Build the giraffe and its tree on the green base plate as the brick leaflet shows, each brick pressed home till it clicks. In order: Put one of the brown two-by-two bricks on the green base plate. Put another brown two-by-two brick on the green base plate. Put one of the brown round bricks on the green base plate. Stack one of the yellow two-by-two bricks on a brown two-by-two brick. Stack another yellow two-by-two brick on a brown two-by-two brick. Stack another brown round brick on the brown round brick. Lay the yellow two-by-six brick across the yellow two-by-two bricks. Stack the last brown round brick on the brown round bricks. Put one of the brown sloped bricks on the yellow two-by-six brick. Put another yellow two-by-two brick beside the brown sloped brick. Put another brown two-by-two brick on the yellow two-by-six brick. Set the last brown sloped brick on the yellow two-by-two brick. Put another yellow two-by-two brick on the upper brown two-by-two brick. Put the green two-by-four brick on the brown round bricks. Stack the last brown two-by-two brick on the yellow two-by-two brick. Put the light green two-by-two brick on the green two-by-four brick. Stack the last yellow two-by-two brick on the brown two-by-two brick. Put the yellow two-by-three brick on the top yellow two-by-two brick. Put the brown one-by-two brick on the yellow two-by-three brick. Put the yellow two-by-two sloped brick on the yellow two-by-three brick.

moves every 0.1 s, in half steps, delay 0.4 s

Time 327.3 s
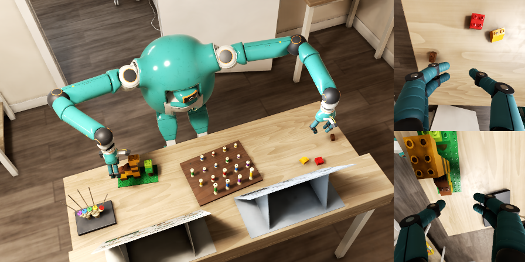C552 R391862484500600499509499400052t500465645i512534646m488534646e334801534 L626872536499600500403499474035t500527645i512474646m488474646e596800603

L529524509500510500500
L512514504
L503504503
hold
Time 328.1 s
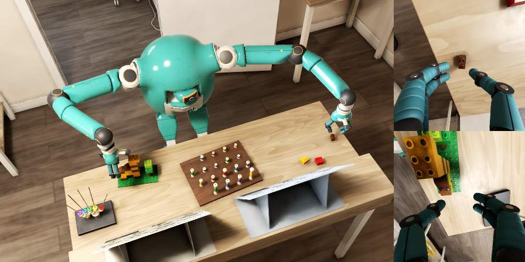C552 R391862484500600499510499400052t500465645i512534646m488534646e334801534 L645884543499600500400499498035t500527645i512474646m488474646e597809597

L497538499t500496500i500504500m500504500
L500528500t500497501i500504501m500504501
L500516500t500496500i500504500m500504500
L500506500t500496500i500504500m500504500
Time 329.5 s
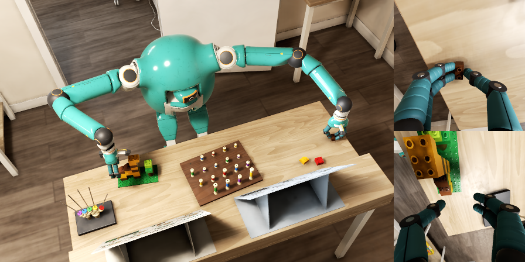C552 R391862484500600499510499400052t500465645i512534646m488534646e334801534 L644894542500600500400500499013t500516646i512485647m488485647e597813596

Lt500475486i500519491m500519491
hold
Lt500476487
hold
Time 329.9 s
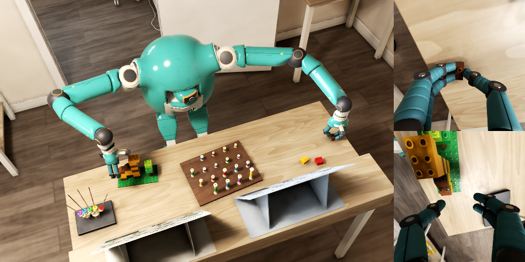C552 R391862484500600499510499400052t500465645i512534646m488534646e334801534 L643894542500600500400500499009t500513644i512487646m488487646e597812596

L498498501
L489486498
L475472494
L449464488500498500500
L426462484501496502500
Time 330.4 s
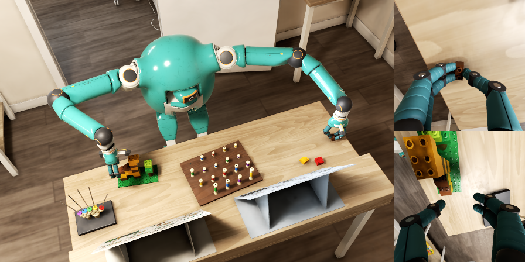C552 R391862484500600499510499400052t500465645i512534646m488534646e334801534 L643894542500600500400500499009t500513644i512487646m488487646e597813596

L410462481501496502500
L402464480501494502500
L397468479499494503500
L396470477499494503500
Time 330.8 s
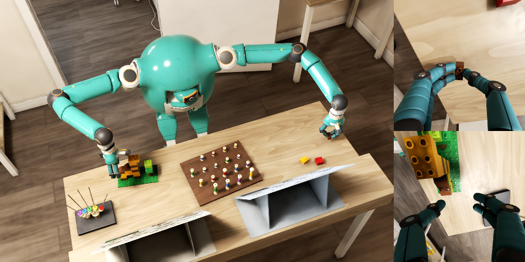C552 R391862484500600499510499400052t500465645i512534646m488534646e335801534 L635888540501600500400501498009t500513644i512487646m488487646e597808599

L396470477501494502500
L396472477501494502500
L396474477501494502500
L396474477500494500500
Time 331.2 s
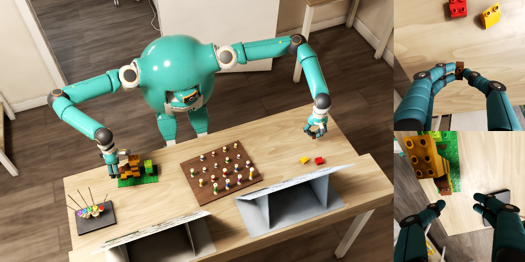C552 R391862484500600499510499400052t500465645i512534646m488534646e334801534 L614880536500600500400500494009t500513644i512487646m488487646e596800605

L395476478501494502500
L395476478499496503500e499504468
L396476477501496502500e501510460
L396474477501494502500e499516449
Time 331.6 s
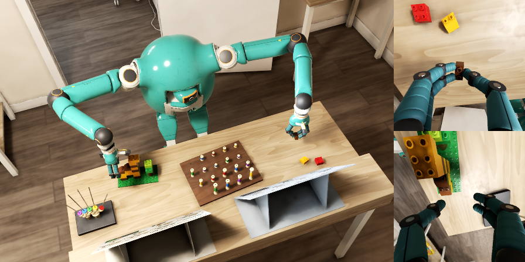C552 R391862484500600499510499400052t500465645i512534646m488534646e335801534 L595875533500600500400500490009t500513644i512487646m488487646e596799605

L395478480501494502500
L395478478501494502500
L395480478501494502500
L397480479500494500500
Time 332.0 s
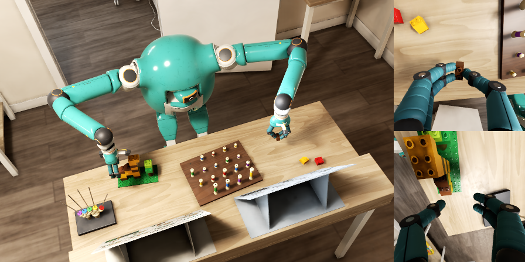C552 R391862484500600499510499400052t500465645i512534646m488534646e335801534 L569869528500600500401500486009t500513644i512487646m488487646e596800598

L406480480500494500500
L420484484
L443490488501498502500e481502454
L463494492501498502500
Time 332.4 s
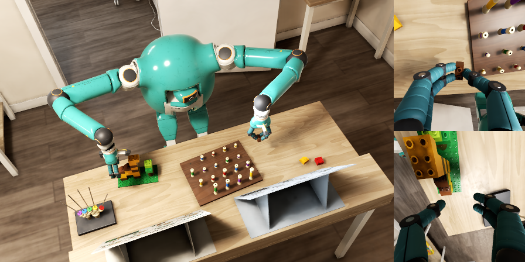C552 R391862484500600499509499400052t500465645i512534646m488534646e335801534 L547864523500600500402500482009t500513644i512487646m488487646e594805584

L482496496
hold
hold
hold
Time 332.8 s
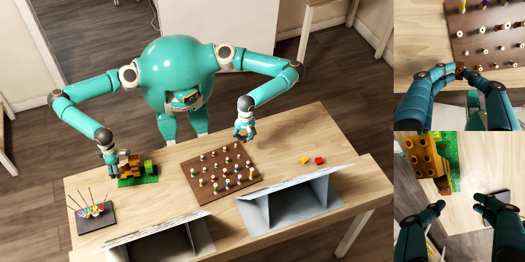C552 R391862484500600499510499400052t500465645i512534646m488534646e335801534 L532861521500600500402500479009t500513644i512487646m488487646e589808570

B500498498
B499492491
B498485482
B497478474
L496498499 B496473468
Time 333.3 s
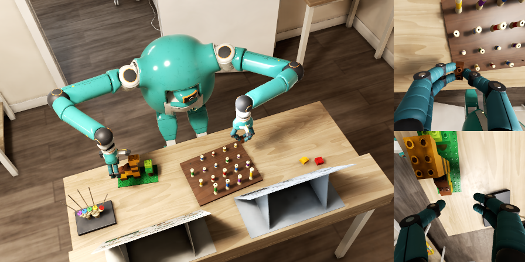C552 R391862484500600499510499400052t500465645i512534646m488534646e335801534 L530861520500600500402500479009t500513644i512487646m488487646e588808568

B495469463
B495468461
B495469463
B496471466
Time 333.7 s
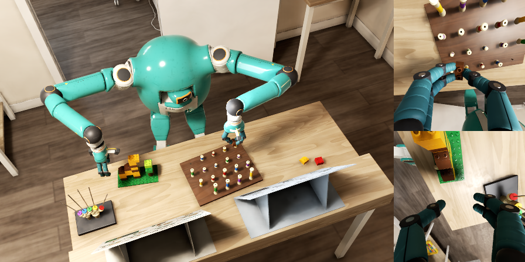C552 R377862487500600499504499400052t500465645i512534646m488534646e325801539 L518861515500600500401500485009t500513644i512487646m488487646e580808561

B496476472
B497483479
B499491488
hold
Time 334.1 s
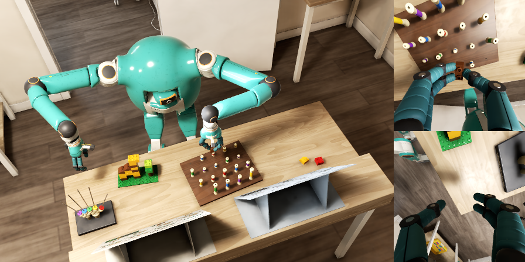C552 R352862495500600499494499400052t500465645i512534646m488534646e305801553 L496861508500600501400500495009t500513644i512487646m488487646e560808546

hold
hold
hold
hold
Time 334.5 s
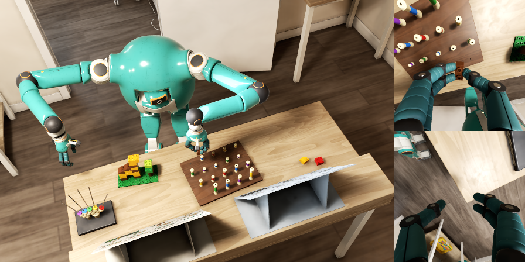C552 R336862501500600499487499401052t500465645i512534646m488534646e293801563 L480861505500600500400500502009t500513644i512487646m488487646e547808538

hold
hold
L482494498
L460488495500498500500
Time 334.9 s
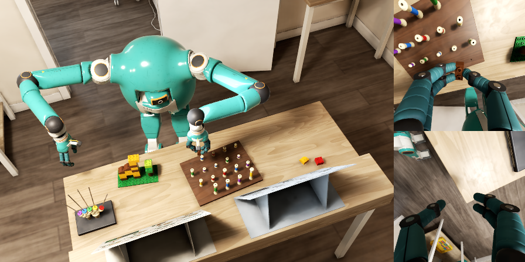C552 R337862501500600499487499401052t500465645i512534646m488534646e293801562 L481861505500600500400500501009t500513644i512487646m488487646e548808538

L435482491499496498500t500477488i500520490m500520490
L418480489499494498500
L402476488500494500500
L395474486500494500500
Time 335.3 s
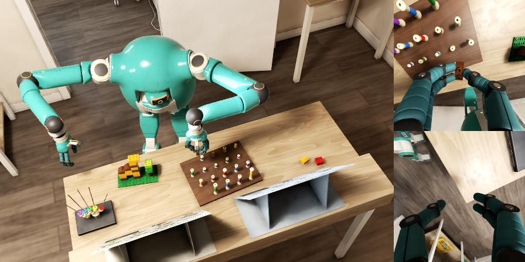C552 R337862501500600499487499401052t500465645i512534646m488534646e293801562 L479860505500600500400500501009t500513644i512487646m488487646e547808537

L393474487
L393476487499494498500e397482449
L393478487499494498500e399478460
L393476485498494501500
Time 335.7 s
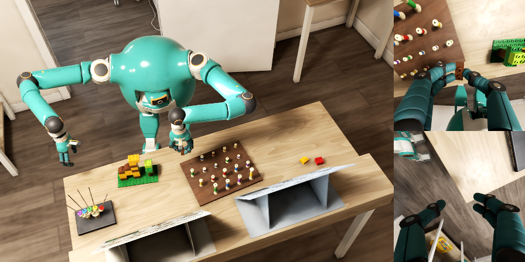C552 R337862501500600499487499401052t500465645i512534646m488534646e293801562 L463856503501600500400501498009t500513644i512487646m488487646e533809525

L393480485498494501500
L395484486498494501500
L400488489498494501500
L409492488
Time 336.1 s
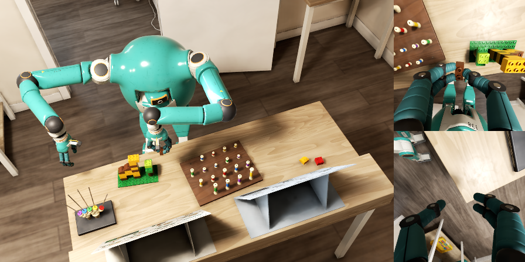C552 R337862501500600499487499401052t500465645i512534646m488534646e293801562 L437850500502600500400502493009t500513644i512487646m488487646e511805514

L424500489497498499500
L442508491497498499500
L463514496
L480516498
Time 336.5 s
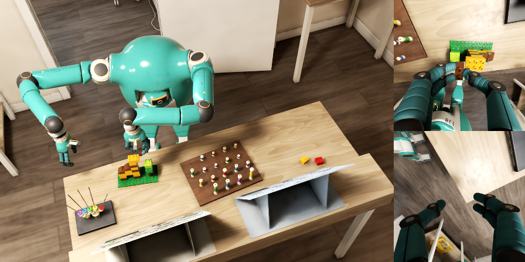C552 R337862501500600499487499401052t500465645i512534646m488534646e293801562 L415847498502600500401502489009t500513644i512487646m488487646e489802510

L493512498
hold
hold
hold
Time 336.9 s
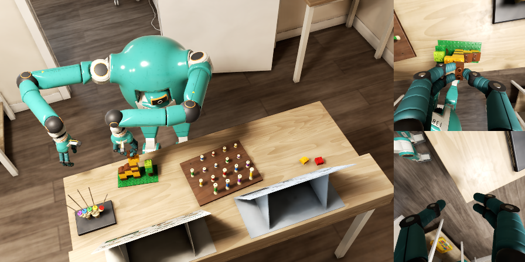C552 R337862501500600499487499401052t500465645i512534646m488534646e293801562 L404849496503600499401503488009t500513644i512487646m488487646e475802511

L501504502503498501500
L503510501
L502514499
L502516499
L501518502
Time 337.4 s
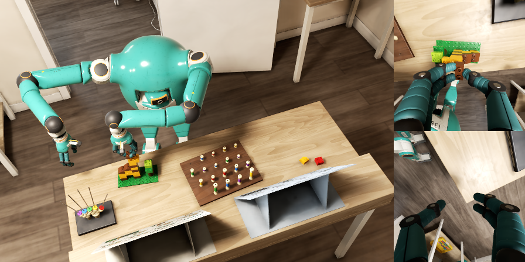C552 R337862501500600499487499401052t500465645i512534646m488534646e293800562 L403850496503600499401503487009t500513644i512487646m488487646e474803511

L500516500
L500516500
L500520500t500475487i500521490m500521490
Lt500474486i500522490
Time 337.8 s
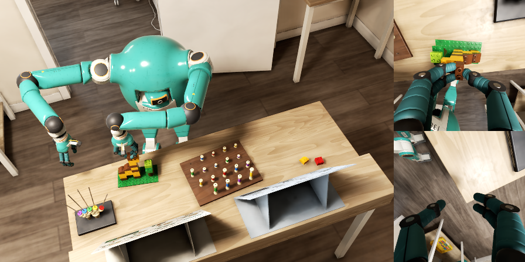C552 R337862501500600499487499401052t500465645i512534646m488534646e293800562 L404853496502600500401502487009t500513644i512487646m488487646e475804511

Lm500522490
hold
hold
L500506500t500486494i500512495m500512495
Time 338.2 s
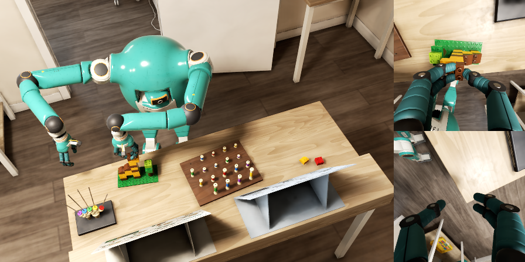C552 R337862501500600499487499401052t500465645i512534646m488534646e293800562 L404854496502600500401502487009t500513644i512487645m488487645e475805511

L500500500t500501500i500501500m500501500
Lt500501500i500499500m500499500
Lt500502500i500497500m500497500
Lt500503500i500497500m500497500
Lt500506500i500494500m500494500
Lt500507501i500494501m500494501
hold
L500496500
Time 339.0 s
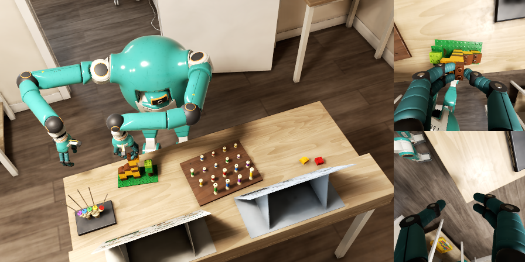C552 R337862501500600499487499401052t500465645i512534646m488534646e293801562 L404854496502600500401502487013t500516645i512485646m488485646e475805511

L507480502
L520464502t500504500i500495500m500495500
L547458502500496500500t500512500i500487500m500487500
L576460505500494500500i500488500m500488500e575468501
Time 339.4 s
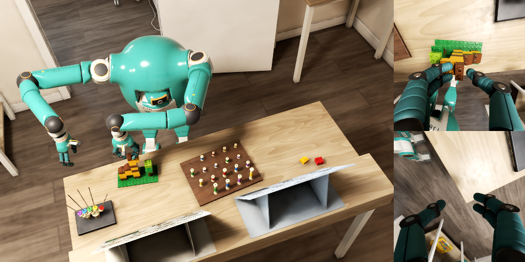C552 R337862501500600499487499401052t500465645i512534646m488534646e293800562 L404854496502600500401502487026t500522645i512479646m488479646e475805511

L598472508500492500500e596462506
L607484509502492499500e604476512
L612494509502492499500
L612502509502492499500
